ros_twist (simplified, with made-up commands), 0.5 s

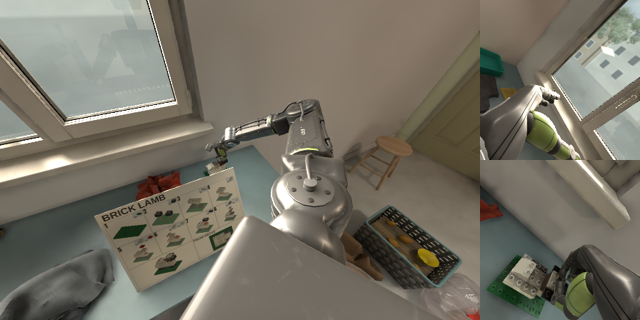R 469 -547 840, 0 0 -100, 91 -42 0, 1, tips 17 34 105, 19 57 105, 6 43 73, -10 40 66, -22 39 59. L 509 204 1228, 62 -77 -12, -78 -63 -2, 96, tips 15 12 123, 21 -106 124, 4 -106 125, -13 -107 122, -28 -104 102. Head -59 44. Camera 63 -70 1423, 37 -62 -69, -86 -52 0

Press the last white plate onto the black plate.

right_twist: {linear: {x: 0.003, y: -0.003, z: 0.021}, angular: {x: 0.00, y: -0.01, z: 0.02}}
right_gripper: {position: 0.000}
right_thumb: {thumb_x: 0.002, thumb_y: 0.005, thumb_z: -0.002}
right_index: {index_x: 0.001, index_y: -0.004, index_z: -0.003}
right_middle: {middle_x: 0.000, middle_y: -0.001, middle_z: -0.011}
right_ring: {ring_x: 0.000, ring_y: 0.000, ring_z: -0.010}
right_little: {little_x: 0.000, little_y: 0.000, little_z: -0.008}
left_twist: {linear: {x: 0.002, y: -0.002, z: -0.001}, angular: {x: 0.00, y: 0.00, z: 0.00}}
left_gripper: {position: 0.096}
left_thumb: {thumb_x: 0.000, thumb_y: 0.000, thumb_z: 0.000}
left_index: {index_x: 0.000, index_y: 0.000, index_z: 0.000}
left_middle: {middle_x: 0.000, middle_y: 0.000, middle_z: 0.000}
left_ring: {ring_x: 0.000, ring_y: 0.000, ring_z: 0.000}
left_little: {little_x: 0.000, little_y: 0.000, little_z: 0.000}
head: {pan: 0.00, tilt: 0.00}
